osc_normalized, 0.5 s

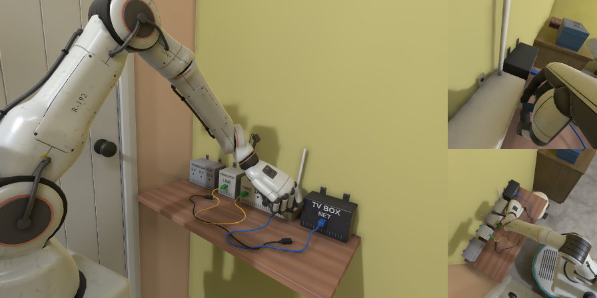R 641 -299 857, 36 -9 -93, -21 -98 1, 3, tips 16 50 153, 25 84 157, 9 64 89, -14 61 80, -31 59 72. Base. Camera -112 -432 1228, 88 41 -23, 44 -90 5

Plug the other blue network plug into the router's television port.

[-0.069, 0.005, -0.010, 0.000, 0.000, 0.000, 0.90, 0.000, -0.013, 0.001, -0.001, 0.013, 0.002, 0.000, 0.000, 0.000, 0.000, 0.000, 0.000, 0.000, 0.000, 0.000, -0.002, 0.000, -0.001]
